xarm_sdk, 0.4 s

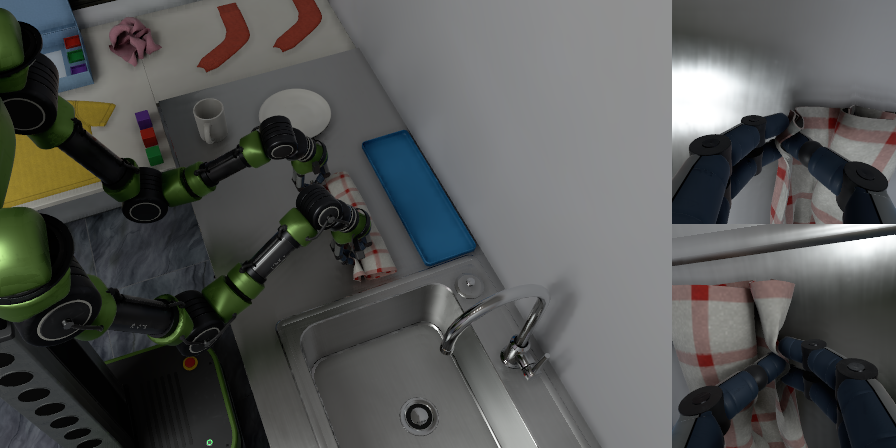R 627 -53 39, 0 0 -100, -100 1 0, 0, tips 0 -7 146, 12 5 148, -12 3 146. L 604 165 39, 1 0 -100, 99 12 1, 0, tips 0 6 145, 12 -5 148, -12 -6 148. Base. Camera 335 -793 1334, 18 53 -83, 94 -34 -1
right.set_servo_cartesian([626.8, -53.4, 39.1, -180.0, -0.2, -90.4])
right.set_gripper_position(0)
right.move_thumb(0.0, -7.4, 145.6)
right.move_index(11.5, 4.6, 147.7)
right.move_middle(-11.5, 3.5, 145.9)
left.set_servo_cartesian([604.3, 165.4, 38.9, 179.7, 0.0, 97.0])
left.set_gripper_position(0)
left.move_thumb(0.0, 5.8, 145.0)
left.move_index(11.5, -4.8, 147.5)
left.move_middle(-11.5, -6.0, 147.6)
base.move(0.0, 0.0, 0.0)

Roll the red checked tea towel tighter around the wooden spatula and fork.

right.set_servo_cartesian([630.2, -53.8, 39.6, -180.0, -0.2, -90.4])
right.move_thumb(0.0, 19.3, 129.6)
right.move_index(11.5, -18.2, 134.9)
right.move_middle(-11.5, -14.4, 135.9)
left.set_servo_cartesian([611.1, 165.3, 41.4, 179.7, 0.0, 97.0])
left.move_thumb(0.0, -17.8, 130.9)
left.move_index(11.5, 16.7, 135.7)
left.move_middle(-11.5, 16.2, 135.7)
base.move(0.0, -0.1, 0.0)
